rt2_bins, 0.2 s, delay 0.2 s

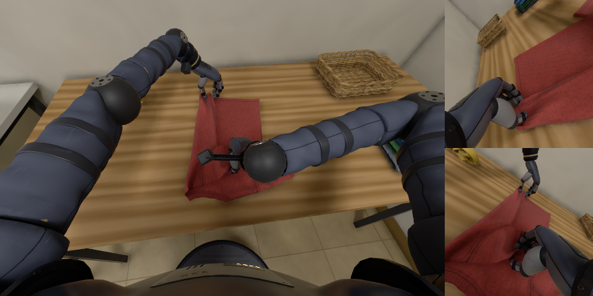R 386 -31 33, 0 14 -99, 100 1 0, 25, tips 15 27 125, 21 67 125, 4 67 125, -12 68 122, -28 70 109. L 703 46 29, -1 6 -100, -19 98 6, 22, tips 15 -28 124, 21 -65 125, 4 -65 125, -13 -66 122, -28 -68 109. Base. Head 0 55. Camera 123 -1 493, 57 0 -82, 0 -100 0

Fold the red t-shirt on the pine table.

0 131 117 141 122 128 136 168 128 127 128 128 130 128 128 129 128 128 129 128 127 129 128 123 128 141 126 127 134 169 128 130 128 128 127 128 128 127 128 128 126 128 128 126 128 128 128 128 128 128
